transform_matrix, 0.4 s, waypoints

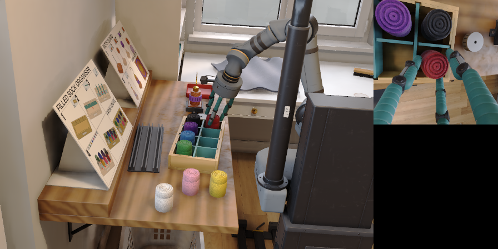R 416 334 90, 26 23 -94, 68 65 34, 55. Base. Camera -1170 422 839, 90 1 -45, 4 -100 6
matrix: -0.686 0.681 0.256 0.416 0.728 0.646 0.230 0.334 -0.008 0.344 -0.939 0.090; gripper: 0.055
base: 0.000 0.000 0.000

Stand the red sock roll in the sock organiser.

matrix: -0.685 0.685 0.248 0.416 0.728 0.644 0.235 0.334 0.001 0.342 -0.940 0.080; gripper: 0.065
